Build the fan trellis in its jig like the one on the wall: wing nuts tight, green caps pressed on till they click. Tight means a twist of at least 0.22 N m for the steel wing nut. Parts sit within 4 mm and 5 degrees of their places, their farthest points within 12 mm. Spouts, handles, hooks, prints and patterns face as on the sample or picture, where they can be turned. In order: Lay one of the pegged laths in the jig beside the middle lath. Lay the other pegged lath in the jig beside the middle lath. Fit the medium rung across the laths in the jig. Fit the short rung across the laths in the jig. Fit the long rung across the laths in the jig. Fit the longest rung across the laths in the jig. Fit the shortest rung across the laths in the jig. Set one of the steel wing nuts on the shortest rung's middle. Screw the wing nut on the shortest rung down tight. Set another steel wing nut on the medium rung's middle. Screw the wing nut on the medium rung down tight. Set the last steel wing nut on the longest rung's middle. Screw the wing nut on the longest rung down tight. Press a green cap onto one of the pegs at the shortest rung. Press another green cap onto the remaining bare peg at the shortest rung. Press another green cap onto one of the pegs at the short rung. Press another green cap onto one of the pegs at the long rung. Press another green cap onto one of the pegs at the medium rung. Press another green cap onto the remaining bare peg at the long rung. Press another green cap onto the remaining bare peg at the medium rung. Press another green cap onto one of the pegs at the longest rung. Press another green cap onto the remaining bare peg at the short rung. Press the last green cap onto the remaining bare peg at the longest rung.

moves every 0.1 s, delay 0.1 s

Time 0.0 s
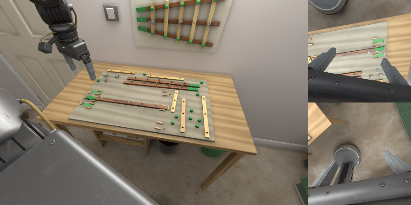C546 R629563268500600500584500445110e627488205 L430579367500600500416500555110e390495322 E533547

hold
R500498500 L500498500
R500494500e500494500 L500494500e500494500
R500488500e500488500 L500488500e500488500
R500483500e501482500 L500482500e500482500
R500478499e500479500 L500478499e500479500
R500473499e498475500 L500473499e501475498
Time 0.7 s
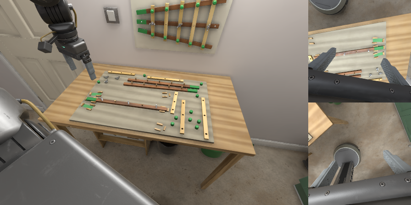C546 R629563268500600500584500445110e627487205 L430579367500600500416500555110e390494322 E533547

R500473500e498475500 L500473500e501475498
R500474500e498476500 L500474500e501476499
R500478500e500478500 L500478500e500479500
R500479500e500479500 L500479500e500479500
R500480500e501479500 L500480500e500479500
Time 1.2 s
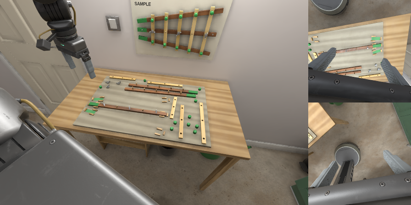C546 R629561268500600500584500445110e626487205 L430577367500600500416500555110e390494321 E533547

R500478500e500478500 L500479500e500478500
R500479500e501479500 L500479500e500479501
R500478500e500478500 L500478500e500478500
R500478500e500478500 L500477500e500478500
R500477500e500477500 L500477500e500477500
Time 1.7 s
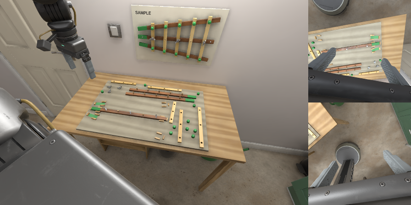C546 R629562268500600500584500445110e626488205 L430577367500600500416500555110e390494321 E533547

R500478500e501478500 L500478500e500478500
R500478500e500478500 L500478500e500478500
R500479500e500478500 L500479500e500479500
R500478500e500478500 L500478500e500479500
R500478500e500478500 L500479499e500478500
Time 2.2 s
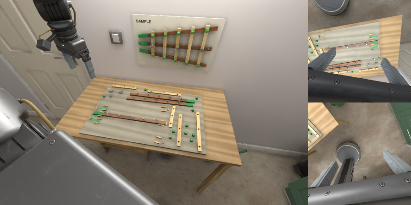C546 R629562268500600500584500445110e626488205 L430577367500600500416500555110e390494321 E533547

R500479499e501479500 L500479499e500479500
R500483499e502480500 L500482500e499480501
R500487500e503484500 L500486500e498484503
R500493500e502491500 L500493500e499491502
L500498500
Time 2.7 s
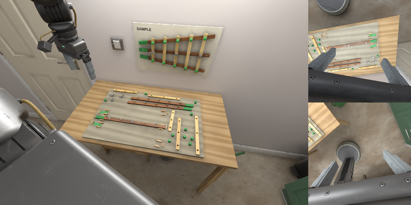C546 R629563268500600500584500445110e627488205 L430579367500600500416500555110e390495322 E533547

hold
hold
hold
B500500501
B503500507
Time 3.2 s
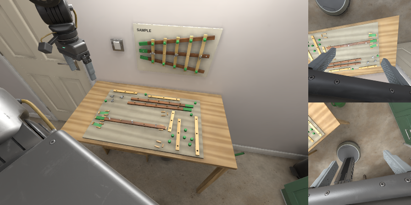C546 R629563268500600500584500445110e627488205 L430579367500600500416500555110e390495322 E533547

B508500518
B515500531
R500500504 L499501503 B521501543
B526501553
R500501505 L499501503 B530502563
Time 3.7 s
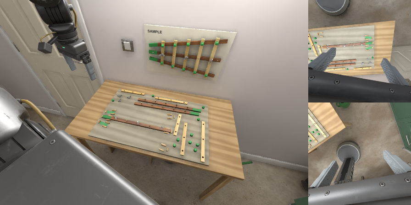C546 R629563268500600501584500445110e626489202 L430579368500600500416500555110e391495324 E533547

R499500503 L499501501 B533502569
B536503576
L498500499 B538503580
B539503582
B540503582
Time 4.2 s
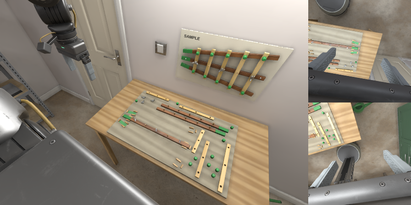C546 R629563268500600500584500445110e627488206 L430579367500600500416500555110e389495322 E533547

B539503580
B537503577
B534503571
B531502564
L499499498 B526502554
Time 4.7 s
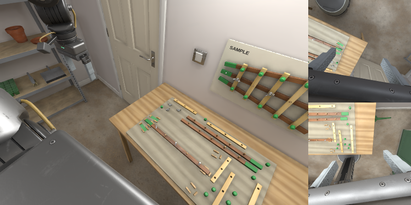C546 R629564268500600500584500445110e627488205 L430579367500600500416500555110e389495321 E533547

B521501543
L501498498 B516501534
R501500497 B510501521
L501499498
R500499496 L501499498 B501501497
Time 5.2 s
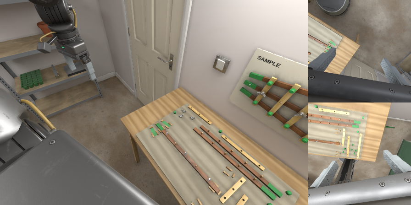C546 R629564268500600500584500445110e627488204 L430579367500600500416500555110e389495321 E533547

B500501484
B500501471
R502501499 L502500501 B500501459
L503500501 B500501448
R502501499 B500501439
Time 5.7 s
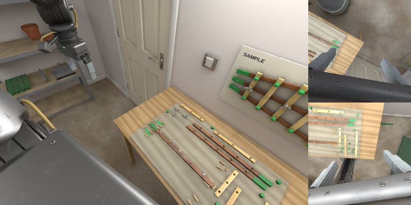C546 R630563267500600500584500445110e628488207 L431579368500600500416500555110e388495320 E533547

L502499499 B500501431
R500499497 B500501425
B500501420
B500501417
L501500500 B501501417
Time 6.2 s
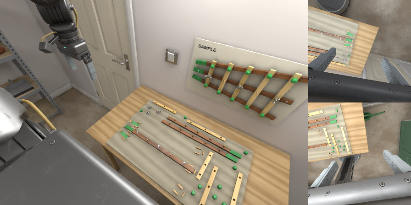C546 R630563267500600500584500445110e628488209 L431579368500600500416500555110e387495319 E533547

B501501419
B501501421
L499500500 B500501426
B500501435
B501501444
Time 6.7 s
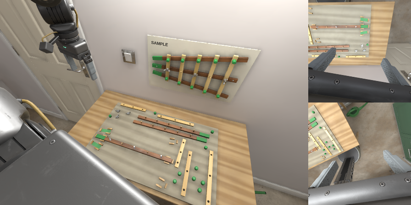C546 R629563267500600500584500445110e627488207 L431579368500600500416500555110e388495320 E533547

L498500499 B501501453
B501501464
R499500502 L498501501 B500501476
R499500502 L498500500 B501501489
hold
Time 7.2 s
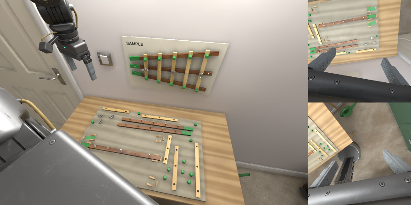C546 R629563267500600500584500445110e627488205 L430579367500600500416500555110e389495322 E533547

R498499501 L498500499
hold
hold
hold
hold
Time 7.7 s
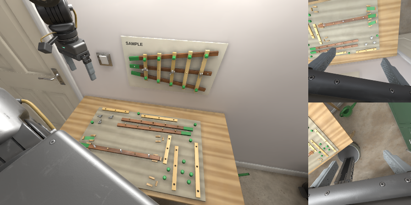C546 R629563268500600500584500445110e627488205 L430579367500600500416500555110e390495322 E533547

B500500500
L498501500
L495504501500499499500
L491507502500498497500
L487511502501497496500
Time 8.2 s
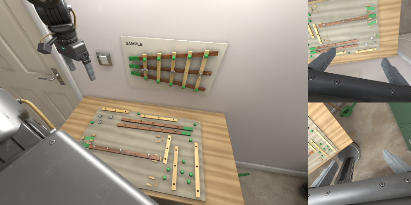C546 R629563268500600500584500445110e627488205 L429579367500600500416500555110e389496322 E533547

L484515502501496496500e482516494
L483520502500495495500e481520495
L483525502500495494500e478525495
L485531501500496493500
L487537501499497492500
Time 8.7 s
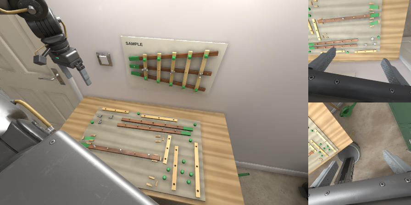C546 R629563268500600500584500445110e627489205 L421590369510599501413509548110e379506320 E533547

L491543500499497492500e479544500
L497548499498498492500e481548502
L505552498498500492500e486551506
L514555498498502492500e491553510
L526558497497505493500e499558518
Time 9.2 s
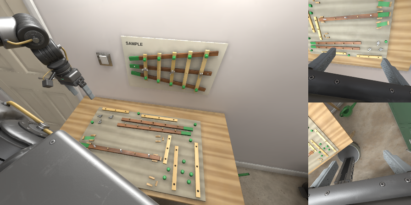C546 R629563268500600500584500445110e627488205 L420613368525597498414523545110e369528320 E533547

L540561495496509492500e508561526
L552560492496514492500
L562557490497518493500e527554535
L568552487498520494500e537548539
L570543489500523495500e545540540
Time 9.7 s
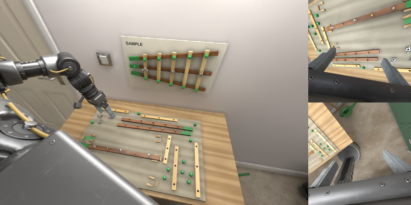C546 R629563268500600500584500445110e627488205 L440640365535593486427536558110e375557333 E533547

L567538487501524498500e551531540
L564531489504525500500e556522539
L559524492506526501500e558512536
L551518495508526503500e560503533
L543514499509525504500e559495529
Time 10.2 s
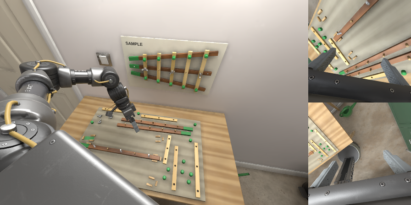C546 R629563268500600500584500445110e627488205 L476659359528593475463534586110e401572352 E533547

L536509504510523505500e555489524
L530505507511522506500e553485520
L524502511512520506500e549482516
L519499514511518506500e544478512
L514497516510516506500e540479509
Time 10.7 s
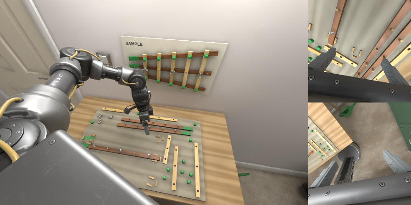C546 R629563268500600500584500445110e627488205 L492663362511598485497515599110e429566364 E533547

L511495516510513506500e534481506
L508495514509511505500e525485503
L505495512507508504500e520487502
L503496509505506503500e514491501
Le508496501
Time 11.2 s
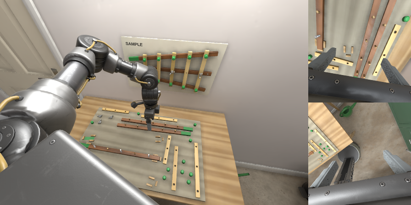C546 R629563268500600500584500445110e627488205 L497661370501600499517501599110e445557367 E533547

hold
L499500500
hold
hold
L503504505500500500460
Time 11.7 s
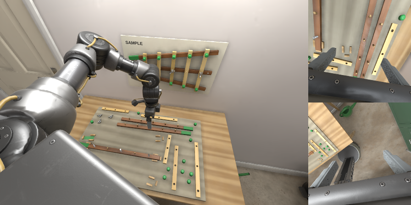C546 R629562268500600500584500445110e627488205 L497659370500600500518500598110e447555367 E533547

L507509512500500500460
L512517522500500500460
L514524529500500500460
L513532527500500500460
L510535520500500500463
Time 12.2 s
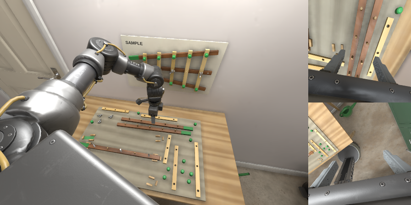C546 R629562268500600500584500445110e627488205 L502667380500600499518501598062e453560367 E533547

L505531511
L502522504
L500511500
hold
hold
